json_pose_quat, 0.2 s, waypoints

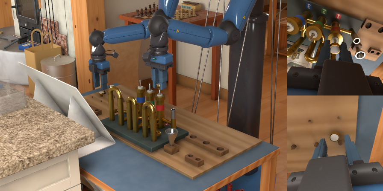R 484 -358 64, 0 0 -100, 8 -100 0, 41. L 548 113 209, 0 0 -100, -12 99 0, 23. Base. Camera 1667 1336 829, -60 -71 -37, -75 66 -3
{"right": {"position": [0.484, -0.358, 0.064], "rotation": [0.000, 0.999, 0.038, -0.001], "gripper": 0.041}, "left": {"position": [0.548, 0.113, 0.209], "rotation": [0.001, -0.061, 0.998, 0.001], "gripper": 0.023}, "base": [0.000, 0.000, 0.000]}

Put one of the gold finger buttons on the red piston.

{"left": {"position": [0.548, 0.114, 0.208], "rotation": [0.002, -0.013, 1.000, 0.000], "gripper": 0.038}}
